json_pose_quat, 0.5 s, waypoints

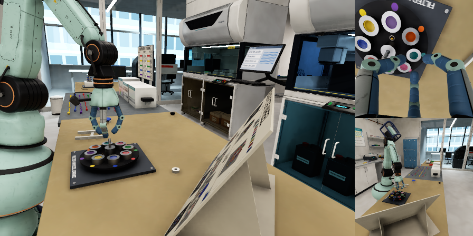R 164 -229 87, 1 0 -100, 50 87 0, 35, tips 0 -25 145, 23 14 146, -21 13 145. Base. Camera -86 -878 328, 63 73 -27, 76 -65 4
{"arm": {"position": [0.164, -0.229, 0.087], "rotation": [0.004, 0.256, 0.967, 0.000], "gripper": 0.035, "thumb": [0.000, -0.025, 0.145], "index": [0.023, 0.014, 0.146], "middle": [-0.021, 0.013, 0.145]}, "base": [0.000, 0.000, 0.000]}

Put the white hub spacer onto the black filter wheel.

{"arm": {"position": [0.164, -0.229, 0.109], "rotation": [0.002, 0.256, 0.967, 0.001], "gripper": 0.043, "thumb": [0.000, -0.030, 0.147], "index": [0.025, 0.014, 0.147], "middle": [-0.025, 0.014, 0.146]}}
